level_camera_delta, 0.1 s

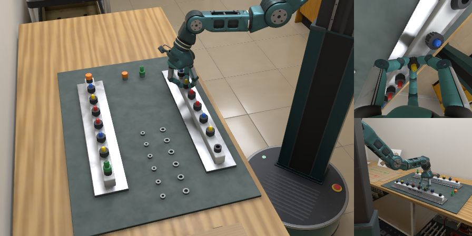R 33 865 1187, 16 98 6, 93 -17 33, 22, tips 0 -18 151, 17 10 151, -18 10 152. Base. Camera 1804, 0 66 75, 100 0 0

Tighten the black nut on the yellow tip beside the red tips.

R500500500500503500485t500503499i495497498m506497498 B500500500
